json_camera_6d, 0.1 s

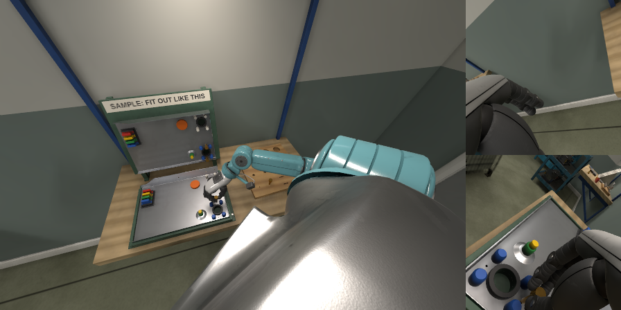R -67 174 630, -3 70 71, -96 19 -23, 7, tips 15 34 124, 23 54 125, 6 58 125. L -447 334 205, 0 69 72, 76 46 -45, 96, tips 15 12 123, 21 -106 124, 4 -106 125. Base. Head -50 46. Camera 634, 0 -69 -72
{"right": {"position": [-0.067, 0.174, 0.630], "rotation": [0.293, 0.688, -0.663, -0.956, 0.188, -0.227], "gripper": 0.007, "thumb": [0.015, 0.034, 0.124], "index": [0.023, 0.054, 0.125], "middle": [0.006, 0.058, 0.125]}, "left": {"position": [-0.447, 0.334, 0.205], "rotation": [0.646, -0.550, 0.529, 0.763, 0.463, -0.450], "gripper": 0.096, "thumb": [0.015, 0.012, 0.123], "index": [0.021, -0.106, 0.124], "middle": [0.004, -0.106, 0.125]}, "base": [0.000, 0.000, 0.000], "head": [-0.869, 0.804]}

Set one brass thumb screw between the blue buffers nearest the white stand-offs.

{"right": {"position": [-0.067, 0.173, 0.629], "rotation": [0.294, 0.688, -0.664, -0.955, 0.190, -0.226], "gripper": 0.000, "thumb": [0.016, 0.049, 0.119], "index": [0.022, 0.047, 0.122], "middle": [0.005, 0.050, 0.121]}, "left": {"position": [-0.447, 0.334, 0.205], "rotation": [0.646, -0.550, 0.529, 0.763, 0.463, -0.450], "gripper": 0.096, "thumb": [0.015, 0.012, 0.123], "index": [0.021, -0.106, 0.124], "middle": [0.004, -0.106, 0.125]}, "base": [0.000, 0.000, 0.000], "head": [-0.869, 0.804]}
